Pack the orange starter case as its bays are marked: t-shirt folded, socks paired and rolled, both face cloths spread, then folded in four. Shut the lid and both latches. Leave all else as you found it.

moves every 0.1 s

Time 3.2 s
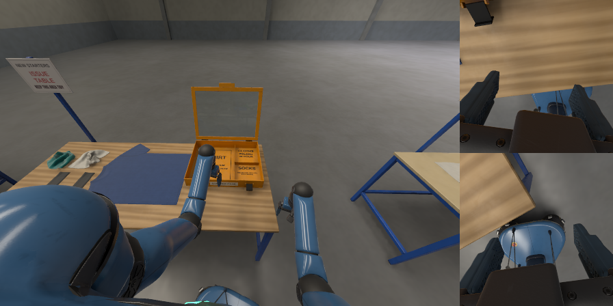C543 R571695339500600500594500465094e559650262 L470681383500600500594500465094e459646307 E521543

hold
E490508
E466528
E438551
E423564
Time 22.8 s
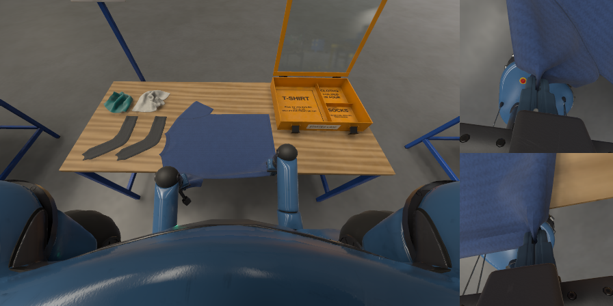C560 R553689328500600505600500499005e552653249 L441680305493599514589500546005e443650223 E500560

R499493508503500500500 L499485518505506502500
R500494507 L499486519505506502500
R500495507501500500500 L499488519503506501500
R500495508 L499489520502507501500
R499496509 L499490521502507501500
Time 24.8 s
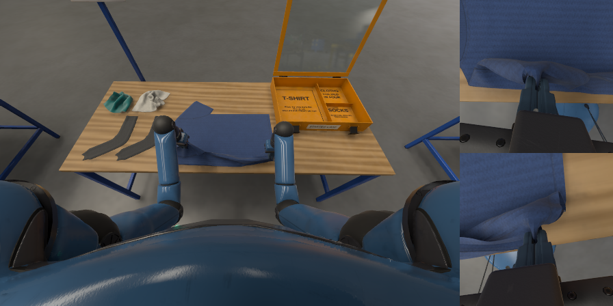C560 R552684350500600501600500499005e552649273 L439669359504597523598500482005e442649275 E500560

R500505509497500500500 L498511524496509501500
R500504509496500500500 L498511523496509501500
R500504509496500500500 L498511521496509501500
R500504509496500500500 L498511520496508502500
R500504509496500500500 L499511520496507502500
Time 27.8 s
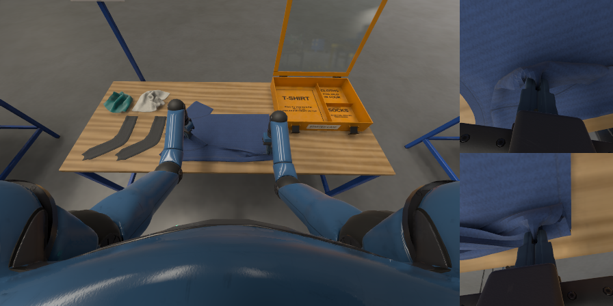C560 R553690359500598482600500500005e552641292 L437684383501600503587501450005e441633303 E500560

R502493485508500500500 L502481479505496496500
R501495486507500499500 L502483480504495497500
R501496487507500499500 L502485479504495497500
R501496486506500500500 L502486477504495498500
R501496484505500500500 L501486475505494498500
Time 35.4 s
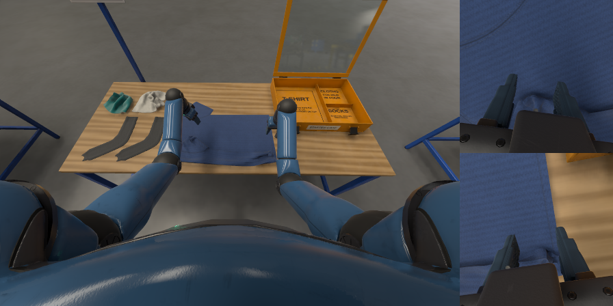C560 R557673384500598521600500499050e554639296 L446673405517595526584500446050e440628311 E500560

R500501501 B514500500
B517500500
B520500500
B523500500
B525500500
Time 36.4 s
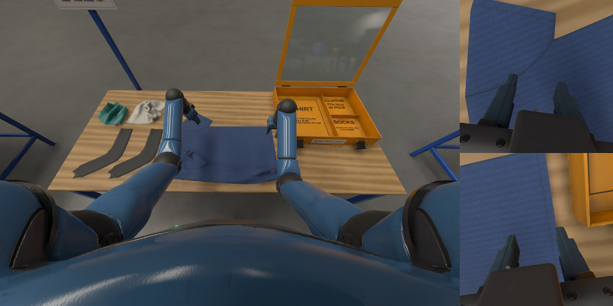C560 R557674383500598520600500499050e554639295 L446673404517595526584500446050e440628310 E500560

B533500500
B533500500
B532501500
B531501500
B530500500
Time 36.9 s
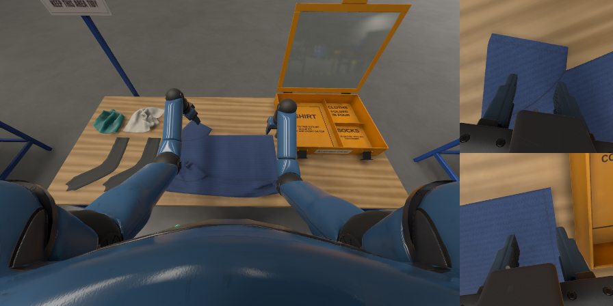C560 R557674383500598520600500499050e554639295 L446673404517595526584500446050e440628310 E500560

B528500500
B526500500
B524500500
B521500501
B518500500
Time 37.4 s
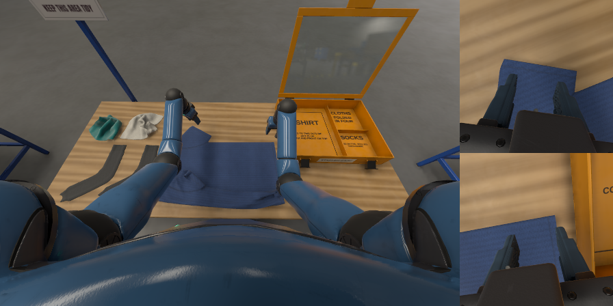C560 R557674383500598520600500499050e554639293 L446673404517595526584500446050e440627309 E500560

B515500500
B512500500
B508500500
B505500500
hold
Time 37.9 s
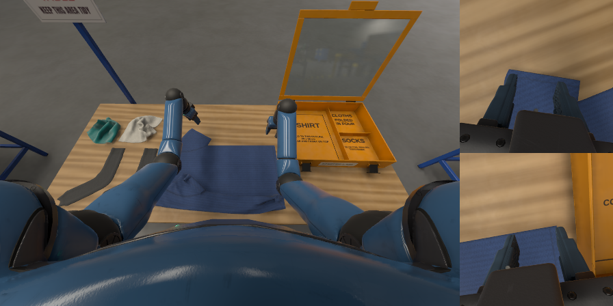C560 R557674383500598520600500499050e554639294 L446673404517595526584500446050e440627309 E500560

hold
hold
R500503499e500503500 L500503499e500503500
R500510500e500511500 L500510500e500511500
R500519501e500518500 L500519500e500518500
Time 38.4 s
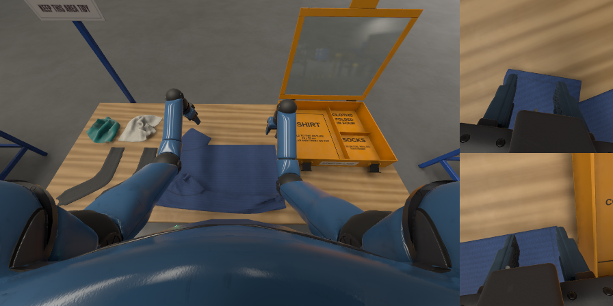C560 R557674383500598520600500499050e554638295 L446673404517595526584500446050e440626310 E500560

R500523501e500521500 L500523501e500521500
R500523500e500521499 L500524500e500521500
R500520499e500521500 L500520500e500520500
R500513499e500518501 L500513499e500519501
R500505500
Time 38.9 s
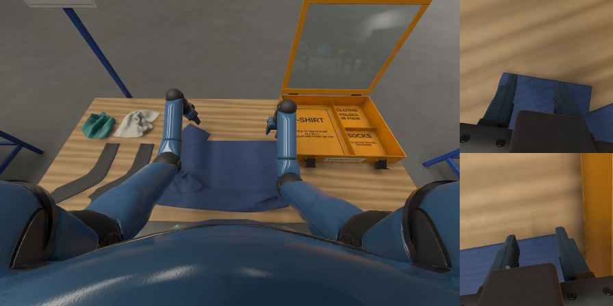C560 R557674383500598520600500499050e554640294 L446674404517595526584500446050e440628310 E500560

L500500500
hold
hold
hold
R500500497498494500500 L496500499498503501500
R500500494497488500497 L492501499497506502497
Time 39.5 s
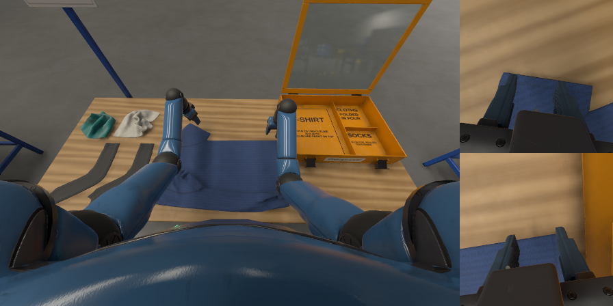C560 R557674383499598519600500503050e554639295 L446673404517596525583500444050e440627311 E500560

R500501494497487500500 L491501500497507503500
R500501494497487499500 L492501500496507503500
R501501494497487499500 L492501500496508503500
R501502495497487499497 L493502499497508503500
R501502495497487499500 L493503499497508503500
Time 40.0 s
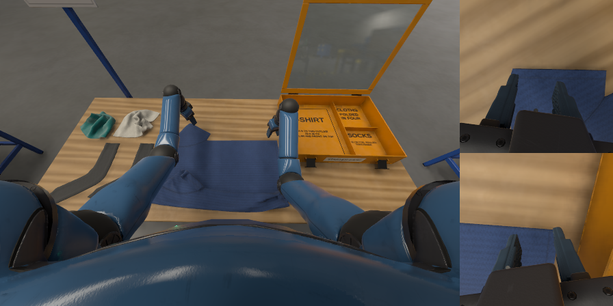C560 R557674380497599513596500528044e555639295 L441674404514598516574500433047e439622315 E500560

R500502494497487499500 L494504500497508503496
R500503494497488499500 L494504500497508502500
R501503495497488499500 L495504499498509502500
R501503496497488499500 L495504500498509503500
R501503496498488499497 L496504500498509504500
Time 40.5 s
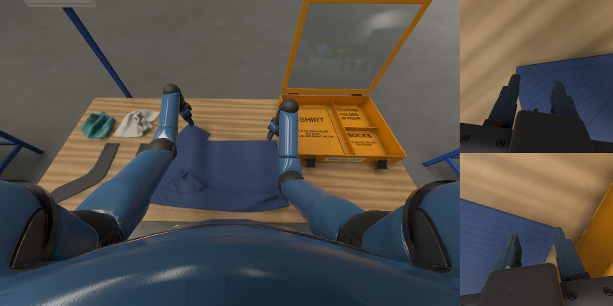C560 R557676377496600507587500550044e555639296 L438677404511599509562500422043e438617319 E500560

R501503496498488499500 L497504500498509503500
R501504495498488499496 L497505500498510503497
R501504496499488498500 L498505499498510503500
R501505496499488498500 L499505499498510503500
R501506496498488499500 L500506500498510503500
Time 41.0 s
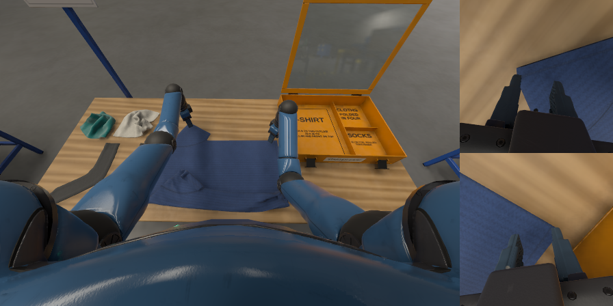C560 R558678375498600503573500569040e555639296 L436680404507600503547500412040e438611323 E500560

R502507496498488499500 L501506500499510503500
R502508497499489499500 L500507500499511503500
R502510497500489499497 L500508500499511503500
R503512497500489499497 L500508500499511503500
R503512497499490499500 L500509499500511503500
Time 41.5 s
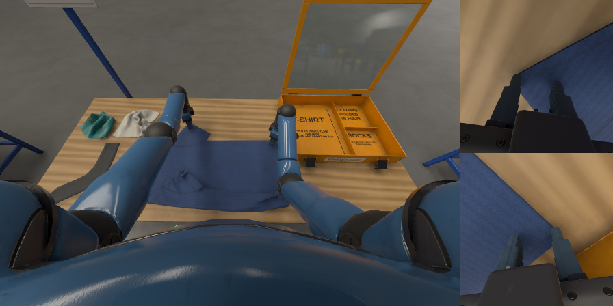C560 R559683373499600501558500582040e555640294 L437684404502600500529499404040e440604327 E500560

R502506498499493499500 L500505500500507501500
hold
hold
R499500500
hold
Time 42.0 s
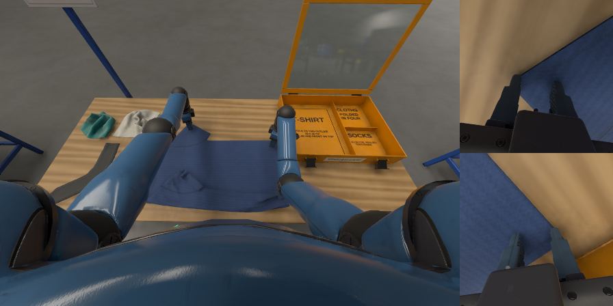C560 R560685373500600500551500586037e555640294 L437685404501600500521500402040e440602328 E500560

hold
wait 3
R500499501 L500500500
hold
hold
hold
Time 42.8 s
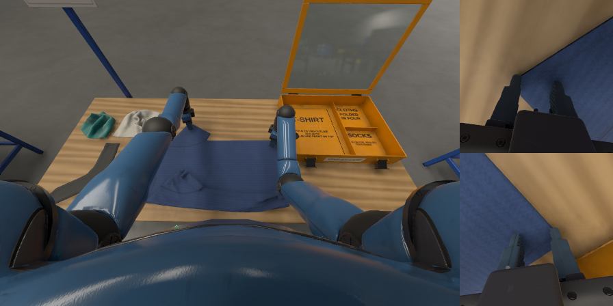C560 R560685373500600500551500586037e555640294 L437686404501600500521500402040e440601329 E500560

L500500500
R500501500 L500502500
R500503500 L500503500
R500503499 L500503499
R500503499 L500502499500500501497
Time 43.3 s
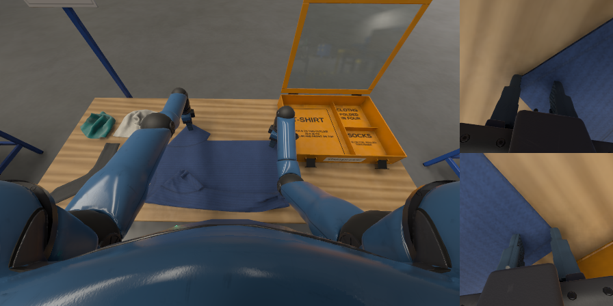C560 R560686373500600500551500586037e555640294 L437687404501600500521500402040e440598330 E500560

R500503500
R500503500 L500501499500500500500
L500501499500500500496
L500501500
hold
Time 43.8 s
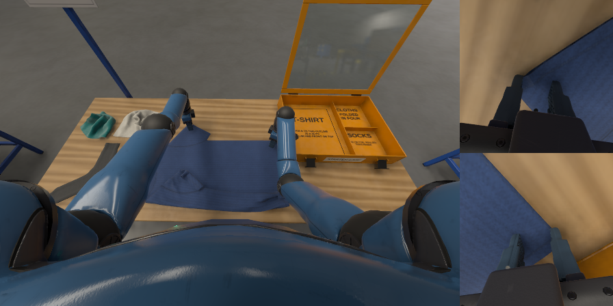C560 R560687373500600500551500586037e555640295 L437687404500600500521500402036e440599330 E500560

hold
hold
hold
L500501499
L500502498
L501503497
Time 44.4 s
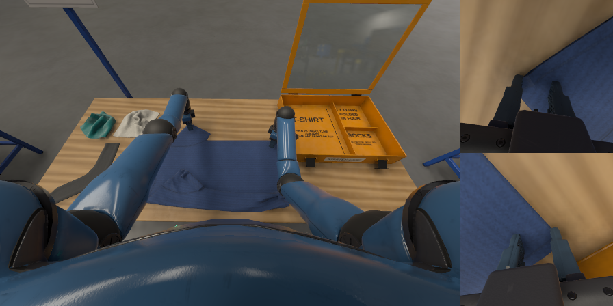C560 R560687373500600500551500586037e555640295 L437687404500600500521500402036e440603328 E500560

hold
L500503498
L500504499
R500503499500500500495 L500504499499500500496
R499503499
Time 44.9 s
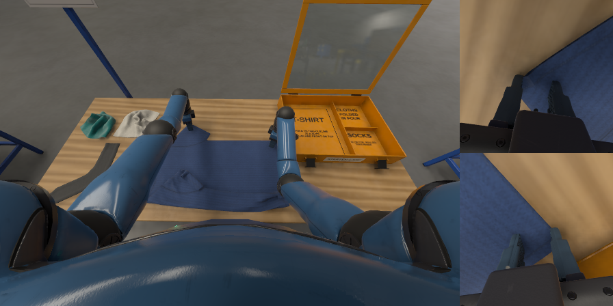C560 R559687373500600500551500586037e555640295 L437687404500600500521500402036e440604328 E500560

R499503498500500500490 L500504498499500500490
R499503498500500500490 L501504498500500500490
R499504498500500500490
hold
L500504499
hold
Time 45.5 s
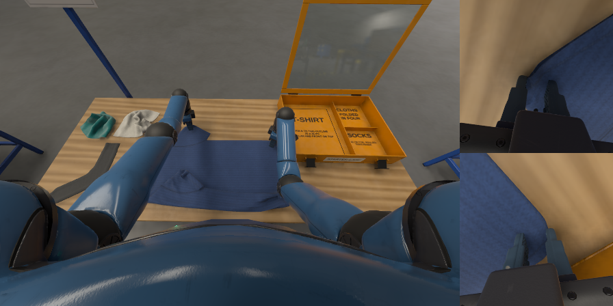C560 R559687373500600501551499586026e554640294 L437687404500600500521500402026e440606327 E500560

hold
R499504499499500500503 L500504499499500500503
hold
L500504499499500500497
hold
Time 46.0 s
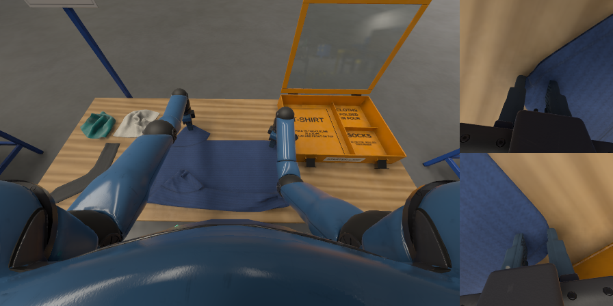C560 R559687373500600500551500586029e554640294 L437687404500600500521500402029e440604328 E500560

hold
L500504499500500500509
hold
hold
hold
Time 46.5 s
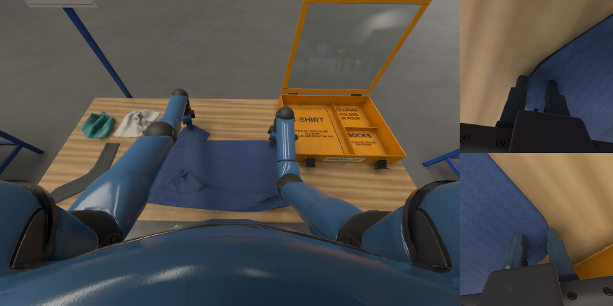C560 R559687373500600500551500586029e554640294 L437687404500600500521500402027e440605327 E500560

R499503499500500500493 L501504498500500500493
R499503498500500500490 L501503497500500500490
R498504497 L501503496
R498504496499500500490 L501503496
L501503496499500500490
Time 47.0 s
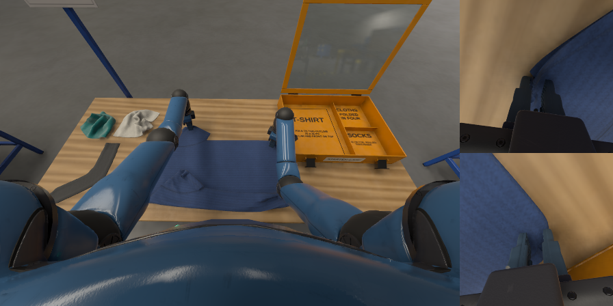C560 R558687372500600500551500586019e554641293 L437687402500600500521500402013e440610325 E500560

R499504497500500500490 L500504497500500500491
R498504496500500500490 L501504497500500500494
R497503495499500500491 L501503495
R498504496 L501503496
R499504498500500500493
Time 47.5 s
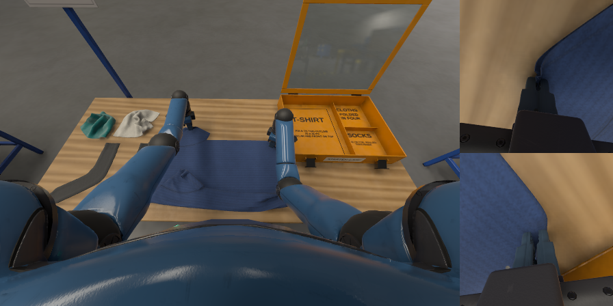C560 R558687370500600500551500586009e554642292 L437687401500600501521501402004e441614322 E500560

L500503499499500500495
hold
R500504499499500501495
hold
hold
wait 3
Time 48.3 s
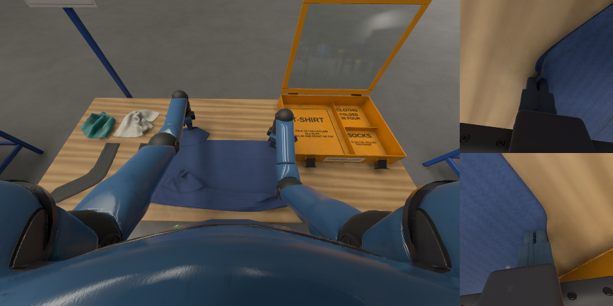C560 R558687370500600500551500586003e554642292 L437687401500600500521500402003e441613322 E500560

R500501499500500500500 L500496497502500500500
R500498498 L500488495504501499500
R500495498501500500500 L500482493505501499500
R500494497502500500500 L500480492505501500500
R500494497502499500500 L500482490505501500500
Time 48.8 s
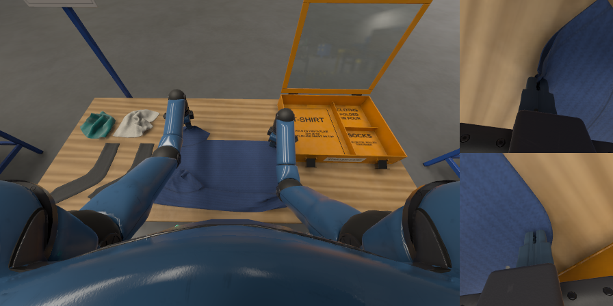C560 R558685369500600502551499586002e554642290 L437680397501600507520507402003e441624313 E500560

R500493497503499500500 L500483489505501500500
R500493497503499499500 L500484488505501500500
R500495497503499499500 L500484488506501500500
R500495497503499500500 L499485487506501500500
R500494497503499500500 L499486486506501501500
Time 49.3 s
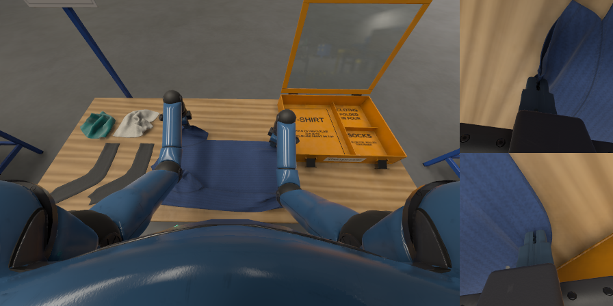C560 R557682368501600507549494587002e554644286 L437672392501599517519516403003e441634303 E500560

R500494496503498500500 L500486485506502501500
R500495495504498500500 L500486483507502501500
R500495495505498500500 L500485481508502501500
R500494495506498499500 L499485479508502502500
R500494494506497499500 L499486477508503502500
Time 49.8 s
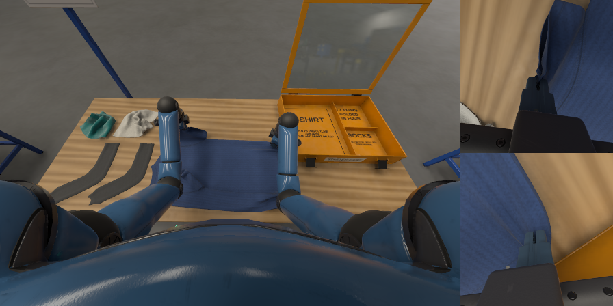C560 R557679365501599516546486588002e553647280 L437663381499595531514531406003e441642291 E500560

R500495493507497500500 L500487476508504501500
R500496493507497500500 L500488475508504501500
R500496493506497499500 L500490475507503501500
R500497494506497499500 L500493476506503501500
R500498493506497498500 L499496476505504501500
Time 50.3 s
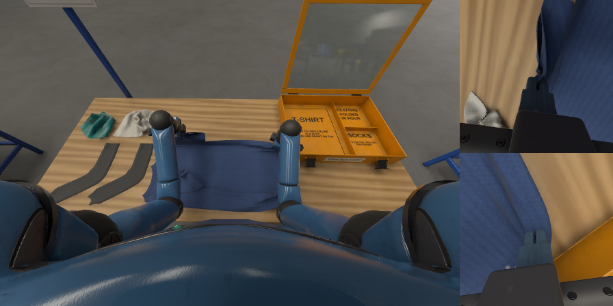C560 R557676362500596528540474588002e553650271 L437657367500589545508545411003e442649275 E500560

R500499493505497498500 L499499477504504500500
R499500493505497498500 L500501477503504501500
R500501493505497498500 L500504477503504502500
R500501492505496498500 L500505477503504502500
R500500492505496499500 L500506476503504502500
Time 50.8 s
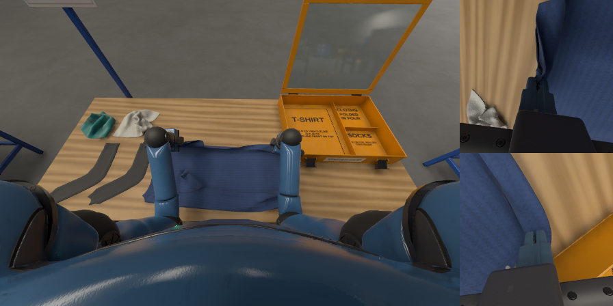C560 R557677358502593537533464587002e552652262 L437658355501586550500550414003e442652259 E500560

R500500492505497499500 L500507477502504503500
R500501492505497499500 L499509477502504503500
R500501493504496498500 L499509478502504503500
R500501493504497498500 L500509478502504503500
R500501493504497499500 L500509479501504502500
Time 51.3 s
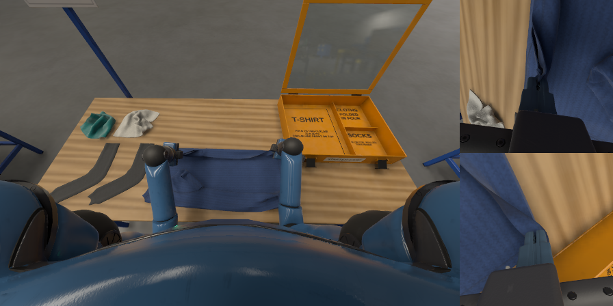C560 R557677354502589545527456586002e552653253 L437663342501584554490554416003e444653242 E500560

R500502493503497499500 L500510479501503502500
R500502494503497499500 L499510480502503502500
R500502494503497499500 L500511481502503502500
R500502494503498499500 L500512481501503502500
R500503494503498499500 L500513481501503502500
